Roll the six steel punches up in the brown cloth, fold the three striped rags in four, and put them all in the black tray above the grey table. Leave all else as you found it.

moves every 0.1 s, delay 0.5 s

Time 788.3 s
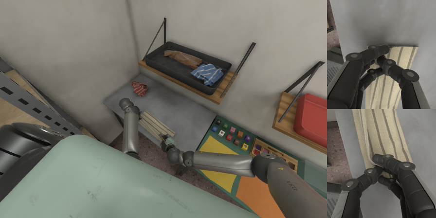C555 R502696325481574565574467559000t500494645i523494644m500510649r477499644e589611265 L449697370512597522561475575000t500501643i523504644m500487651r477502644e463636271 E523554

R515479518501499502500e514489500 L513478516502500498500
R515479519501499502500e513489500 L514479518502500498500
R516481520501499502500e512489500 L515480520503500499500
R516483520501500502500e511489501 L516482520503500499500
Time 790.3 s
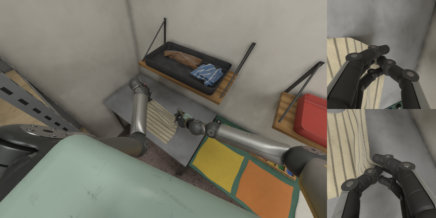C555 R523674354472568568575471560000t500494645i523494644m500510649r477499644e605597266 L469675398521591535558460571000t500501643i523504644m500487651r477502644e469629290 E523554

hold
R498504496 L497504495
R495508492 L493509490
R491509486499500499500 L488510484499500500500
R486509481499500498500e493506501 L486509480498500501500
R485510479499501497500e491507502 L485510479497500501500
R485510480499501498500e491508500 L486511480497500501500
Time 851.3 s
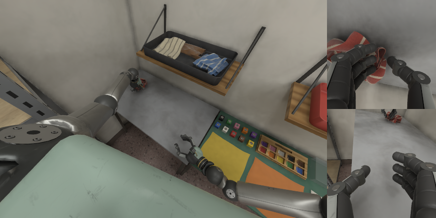C555 R523672310442530576572475565040t500470645i523528647m500528647r477528647e620604236 L441682432490592537431520431018t500519645i523482647m500483646r477483646e435605325 E523554

L500497500t500495500i500506500m500505500r500505500
L500497500t500495500i500506500m500505500r500505500
L501497500t500495500i500506500m500505500r500505500
L501497500t500495500i500506500m500505500r500505500
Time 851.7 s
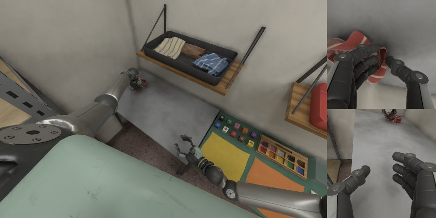C555 R523672310442530576572475565040t500470645i523528647m500528647r477528647e620604236 L441682433490592538431520431010t500515645i523487647m500487646r477487646e435604325 E523554

Lt500495500i500506500m500505500r500505500
Lt500494500m500506500r500505500
L500498498t500494499m500506499r500505500
Lt500494497i500504498m500505498r500503499
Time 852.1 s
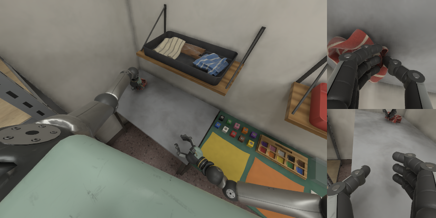C555 R523672310442530576572475565040t500470645i523528647m500528647r477528647e620604236 L441681434490592537431520430000t500510645i523494647m500492647r477493647e436603326 E523554

Lt500488494i500506497m500509496r500505498
Lt500485492i500507497m500512495r500506497
hold
hold
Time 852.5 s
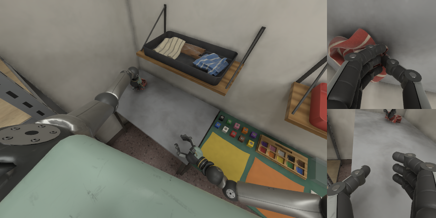C555 R523672310442530576572475565040t500470645i523528647m500528647r477528647e620604236 L441681434490592538431520431000t500506646i523499647m500494648r477498647e436603326 E523554

hold
hold
L500497498
hold
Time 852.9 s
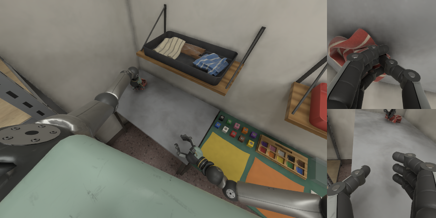C555 R523672310442530576572475565040t500470645i523528647m500528647r477528647e620604236 L441681434490592537431520431000t500504645i523505644m500492649r477504644e436603326 E523554

hold
L500499498
hold
Lm500513494
L500496497t500497496i500492501m500506496r500493501
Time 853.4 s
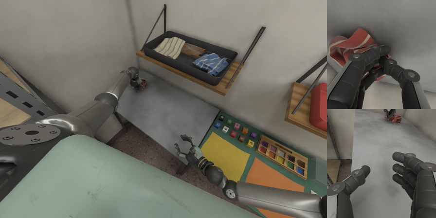C555 R523672310442530576572475565040t500470645i523528647m500528647r477528647e620604236 L441681434490592538431520431000t500503645i523507644m500492649r477505644e436603326 E523554

L500494496t500512500i500479503m500492499r500482503
L500494496t500519500i500476502m500488498r500477502
L501494496i500474502m500482500r500475502
L502493495t500517501i500484501m500487499r500484501
L503494494i500489500r500490500
L504495494i500495500
L506496493t500504500
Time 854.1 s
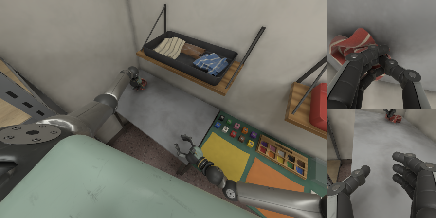C555 R523672310442530576572475565040t500470645i523528647m500528647r477528647e620604236 L441680433489592538431520431001t500507644i523496645m500489648r477495645e434604325 E523554

L506497492
L506497492
L506497493
L506497493
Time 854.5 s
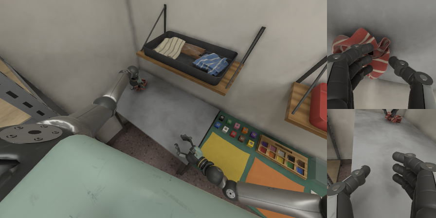C555 R523672310442530576572475565040t500470645i523528647m500528647r477528647e620604236 L442678432490592538431521431033t500525645i523476646m500475647r477476647e433607323 E523554

L504497495
hold
hold
hold
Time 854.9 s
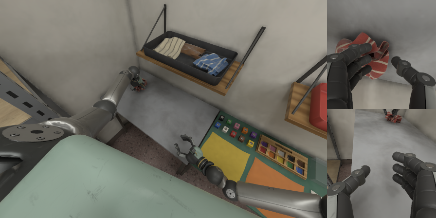C555 R523672310442530576572475565040t500470645i523528647m500528647r477528647e620604236 L444677429490592538431520431036t500528645i523474646m500474647r477475646e433610320 E523554

hold
L502504500
L503509500
L504511499
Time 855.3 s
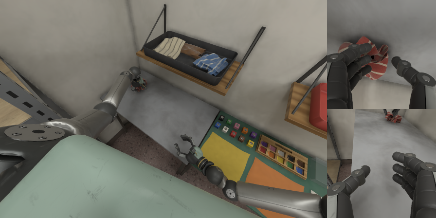C555 R523672310442530576572475565040t500470645i523528647m500528647r477528647e620604236 L446676427490592537431520431036t500528645i523474646m500474647r477475646e433611319 E523554

L504509500
L502505499
L501500499
hold
hold
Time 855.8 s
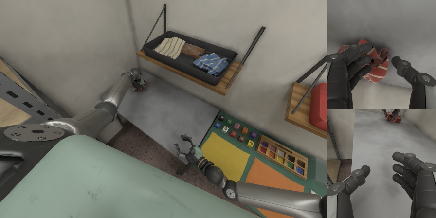C555 R523672310442530576572475565040t500470645i523528647m500528647r477528647e620604236 L447680428490592537431520430036t500528645i523474646m500474647r477475646e434610320 E523554

hold
Le507503498
Le511506496
Le512505496
hold
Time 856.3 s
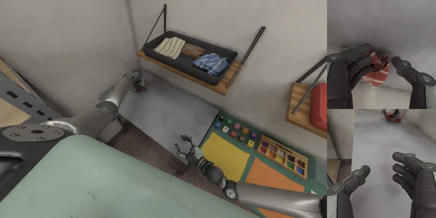C555 R523672310442530576572475565040t500470645i523528647m500528647r477528647e620604236 L448682428490592538431520431036t500528645i523474646m500474647r477475646e435610320 E523554

hold
hold
L498495501500504501500t500499500i500501500m500501500r500501500
L496491502500509502500t500495500i500505500m500505500r500504500
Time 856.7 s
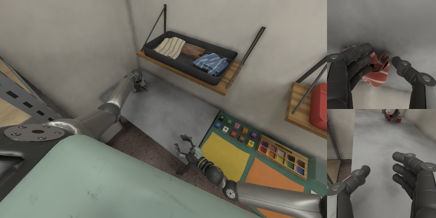C555 R523672310442530576572475565040t500470645i523528647m500528647r477528647e620604236 L448682428490592537431521431036t500528645i523474646m500474647r477475646e438612319 E523554

L495490503500510502500t500492500i500508500m500508500r500508500
L495491503500510502500t500492500r500506500
L496492503500511503500t500496499i500502500m500502500r500501500
L496495503500510503500t500499500i500501500m500501500r500500501
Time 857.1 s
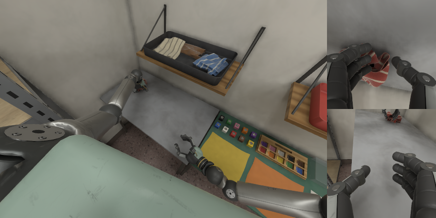C555 R523672310442530576572475565040t500470645i523528647m500528647r477528647e620604236 L447681428490592538429520432036t500528645i523474646m500474647r477475646e438612319 E523554

L495497503500510503500t500497500i500503500m500504500r500503500
L495498503500510503500t500496500i500504500r500504500
L495499503500510504500t500499500i500501500m500501500r500501500
L495499503500509504500t500494498i500503499m500503499r500503499
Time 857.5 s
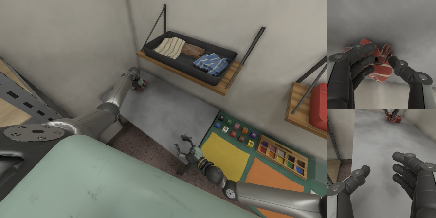C555 R523672310442530576572475565040t500470645i523528647m500528647r477528647e620604236 L445678430492592539418517445022t500521645i523481646m500481647r477481646e436611320 E523554

L497499501500506502500t500499500i500502500m500501500r500502500
Lt500496499i500502499m500503499r500502499
L500499498t500493498i500504499m500504499r500504499
Lt500501500i500499500m500499500r500499500
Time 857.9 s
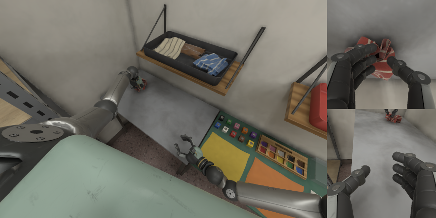C555 R523672310442530576572475565040t500470645i523528647m500528647r477528647e620604236 L443678432494591540410512458017t500518645i523483647m500484647r477483646e434608322 E523554

Lt500499500i500501500m500501500r500501500
L500500499t500501502i500500501m500501501r500501501
L500503499t500502501i500499501m500499501r500499501
L501504499t500496499i500502500m500502500r500502500
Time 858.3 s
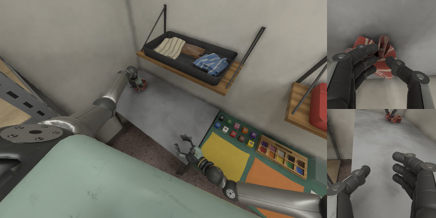C555 R523672310442530576572475565040t500470645i523528647m500528647r477528647e620604236 L442678433494591540408510463009t500513643i523486646m500487646r477486646e433607323 E523554

L501503499t500499500i500502500r500502500
L501503498t500498500i500501500r500501500
L500503498t500495498i500503499m500504499r500503499
L500503499t500501501i500499500m500499500r500500501
L500503499t500497499i500502499m500502499r500502499
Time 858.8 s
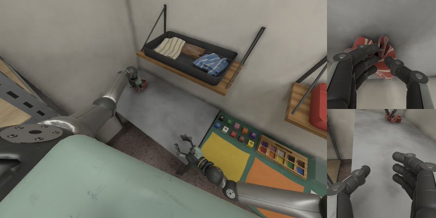C555 R523672310442530576572475565040t500470645i523528647m500528647r477528647e620604236 L442679433494591540408510462011t500515644i523486646m500486647r477485646e433606323 E523554

L500504499t500496499i500503499m500502499r500503499
L500503499
L501503499t500497499i500502500
L500504498t500499500m500501500r500501500
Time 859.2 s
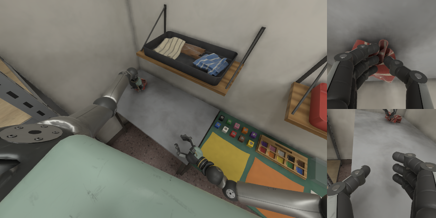C555 R523672310442530576572475565040t500470645i523528647m500528647r477528647e620604236 L442681433494591540408510463005t500511643i523488646m500489646r477487646e434606323 E523554

Lt500501501m500500501
Lt500502501i500499501r500499501
Lt500502501
Lt500502501
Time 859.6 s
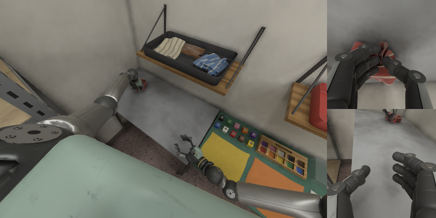C555 R523672310442530576572475565040t500470645i523528647m500528647r477528647e620604236 L442683433494591540408510462000t500508643i523490645m500490645r477490645e435605324 E523554

hold
Lt500502501
L500499499
hold
L500500499
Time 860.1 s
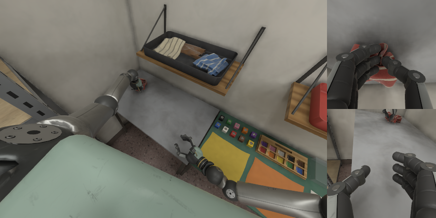C555 R523672310442530576572475565040t500470645i523528647m500528647r477528647e620604236 L442684433494591540408510463002t500510644i523489646m500490646r477489646e435605324 E523554

hold
L500499499
L500499499
L500499499
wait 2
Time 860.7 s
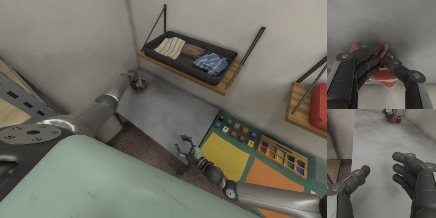C555 R523672310442530576572475565040t500470645i523528647m500528647r477528647e620604236 L442685433494591540408510463003t500511645i523489646m500490646r477489646e435605325 E523554

Lt500499500i500501500
Lt500496498i500503499m500502499r500502499
Lt500491496i500505498m500504498r500505498
Lt500489495i500506498m500506498r500506498
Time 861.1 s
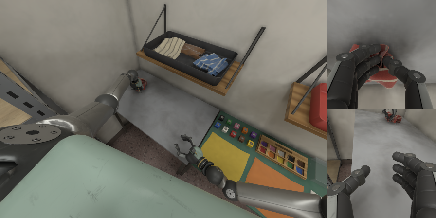C555 R523672310442530576572475565040t500470645i523528647m500528647r477528647e620604236 L442685434494591540408510462003t500511645i523490646m500490646r477489646e436604325 E523554

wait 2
Lm500507498r500502500
Lt500492496i500501500
hold
Lt500492496m500508497
hold
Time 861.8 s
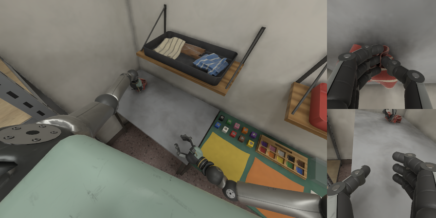C555 R523672310442530576572475565040t500470645i523528647m500528647r477528647e620604236 L442685434494591540408510463000t500507643i523496644m500490646r477495644e436604325 E523554

Lr500501499
Lt500492496
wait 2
L503494498499496498500
L506489497498492497500
L508487496498491496500
L508488495497491496500
L508489495497491496500
L508489495498491496500
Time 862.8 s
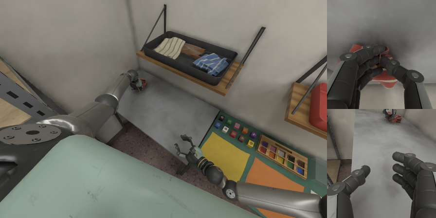C555 R523672310442530576572475565040t500470645i523528647m500528647r477528647e620604236 L442684434494592539409511460000t500507643i523496644m500489647r477497644e436604325 E523554

L510490491499491496500
L512489488500491495500e506517486
L514490484502491493500
L514490482503491493500
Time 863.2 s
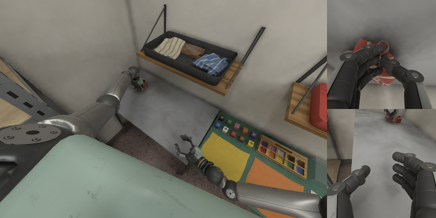C555 R523672310442530576572475565040t500470645i523528647m500528647r477528647e620604236 L446680432495594535416515448000t500506643i523496644m500489647r477497644e438604325 E523554

L514491482502492494500m500509497
L514492482502492494500
L513492481503492493500
L512492479503492493500
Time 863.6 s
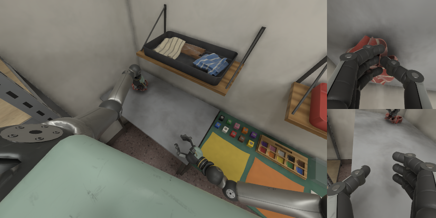C555 R523672310442530576572475565040t500470645i523528647m500528647r477528647e620604236 L451675428498594535426522437000t500506643i523496644m500489647r477497644e440612319 E523554

L511491476501493495500
L510489473499495497500
L508489471498496498500
L508489471498496498500
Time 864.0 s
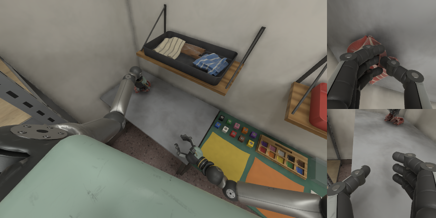C555 R523672310442530576572475565040t500470645i523528647m500528647r477528647e620604236 L457672420503592538437531429000t500506643i523496644m500489647r477497644e443621309 E523554

L507489471498496498500i500501500
L507489470498496498500
L507489470498496498500
L507487470499496498500
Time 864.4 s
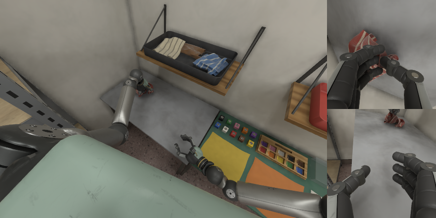C555 R523672310442530576572475565040t500470645i523528647m500528647r477528647e620604236 L461668409505592538445535424000t500506643i523496644m500489647r477497644e446628299 E523554

L507485472499496498500
L507482474499497498500
L507479476500498498500
L507478478501499498500
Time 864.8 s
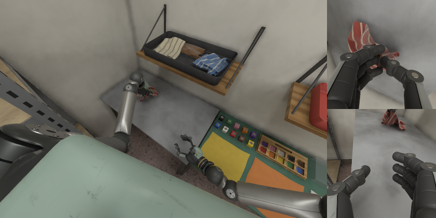C555 R523672310442530576572475565040t500470645i523528647m500528647r477528647e620604236 L465663396506593536452534420000t500506643i523497644m500489647r477497644e450633289 E523554

L507477478501499498500
L507477478
L507477479501499499500
L506478481501498498500
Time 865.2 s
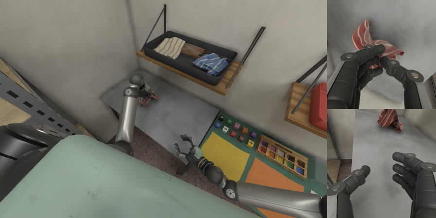C555 R523672310442530576572475565040t500470645i523528647m500528647r477528647e620604236 L468655385507593536457536417000t500506643i523497644m500489647r477497644e454635281 E523554

L504487487
L501495495
hold
hold
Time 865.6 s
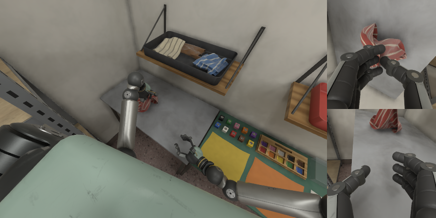C555 R523672310442530576572475565040t500470645i523528647m500528647r477528647e620604236 L471645375508592538459538417000t500506643i523497644m500489647r477497644e457636276 E523554

hold
hold
hold
L499500500
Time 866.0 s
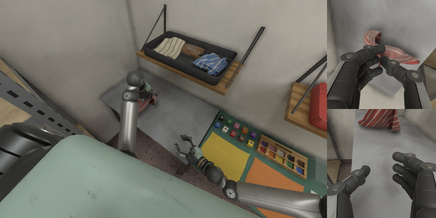C555 R523672310442530576572475565040t500470645i523528647m500528647r477528647e620604237 L472642372509592539460539417000t500506643i523497644m500489647r477497644e458636275 E523554

hold
hold
hold
hold
R499497499 L500497499
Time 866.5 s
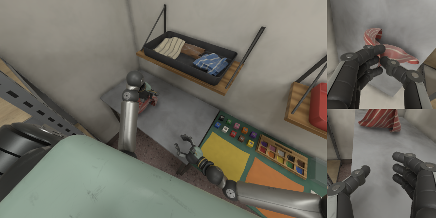C555 R523672310442530576572475565040t500470645i523528647m500528647r477528647e620604236 L472642373509592538460539417000t500506643i523497644m500489647r477497644e458636275 E523554

R499491499e499492500 L500491499e499491501
R500483500e499483500 L499482499e499482500
R500477500e500478500 L499476499e500478501
R499475499e501477500 L499475499e501479503
R500475499e502478500 L500475499e501479503
R500479499e500480501 L500479499e500480501
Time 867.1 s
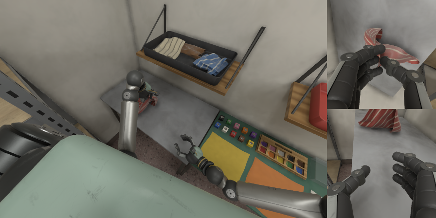C555 R523672310442530576572475565040t500470645i523528647m500528647r477528647e620604236 L472642373509592538460539417000t500506643i523497644m500489647r477497644e458636275 E523554

R500487499e497484502 L499487499e498481497
hold
R499499499
hold
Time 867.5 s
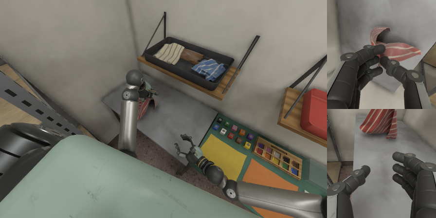C555 R523671310442530576572475565040t500470645i523528647m500528647r477528647e620603236 L472640373509592538460539417000t500506643i523497644m500489647r477497644e458636276 E523554

L500498500
hold
hold
hold
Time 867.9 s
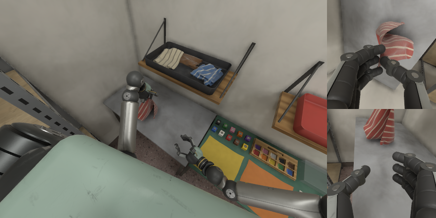C555 R523673310442530576572475565040t500470645i523528647m500528647r477528647e620604236 L472643372509592538460539417000t500506643i523497644m500489647r477497644e458636274 E523554

hold
hold
L504489495503500499500
L509479490506500498500
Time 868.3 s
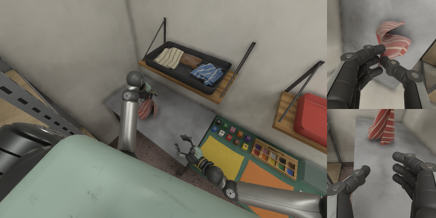C555 R523672310442530576572475565040t500470645i523528647m500528647r477528647e620604236 L472642373509592538460539417000t500506643i523497644m500489647r477497644e458636275 E523554

L511475488506500497500
L511476489506500497500
L511477490506501497500
L511477490506501497500
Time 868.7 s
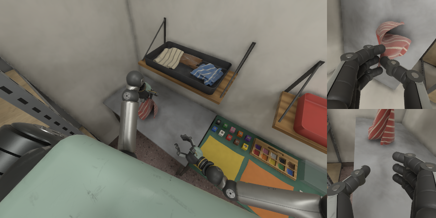C555 R523672310442530576572475565040t500470645i523528647m500528647r477528647e620604236 L473641372510591540460540418000t500506643i523497644m500489647r477497644e458636274 E523554

L511476489506500497500
L510476489506500497500
L510476489506500497500
L510478490506500497500
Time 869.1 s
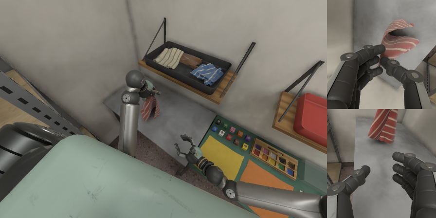C555 R523672310442530576572475565040t500470645i523528647m500528647r477528647e620604236 L478630368514586549462550422000t500506643i523497644m500489647r477497644e459637271 E523554

L506486494
hold
L499499499
hold
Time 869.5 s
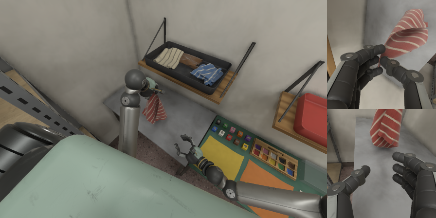C555 R523672310442530576572475565040t500470645i523528647m500528647r477528647e620604236 L483620363517581556464558427000t500506643i523497644m500489647r477497644e459637270 E523554

L499499499
hold
hold
hold
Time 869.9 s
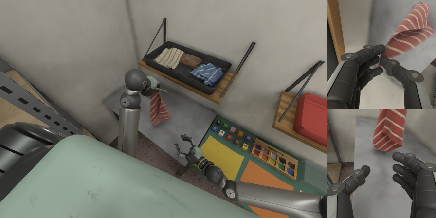C555 R523672310442530576572475565040t500470645i523528647m500528647r477528647e620604236 L485616362518579559465561429000t500506643i523497644m500489647r477497644e459637270 E523554

hold
hold
hold
hold
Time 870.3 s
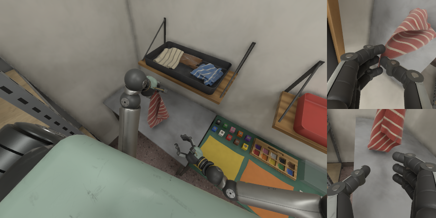C555 R523672310442530576572475565040t500470645i523528647m500528647r477528647e620604236 L485616362518579559465561429000t500506643i523497644m500489647r477497644e459637270 E523554

hold
hold
hold
hold
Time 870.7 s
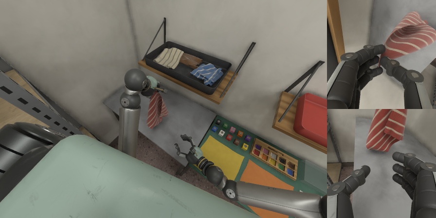C555 R523672310442530576572475565040t500470645i523528647m500528647r477528647e620604236 L485616362518579559465561429000t500506643i523497644m500489647r477497644e459637270 E523554

hold
hold
hold
hold
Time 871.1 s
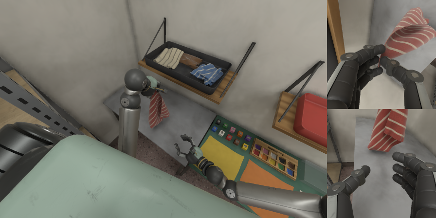C555 R523672310442530576572475565040t500470645i523528647m500528647r477528647e620604236 L485616362518579559465561429000t500506643i523497644m500489647r477497644e459637270 E523554

hold
hold
hold
hold
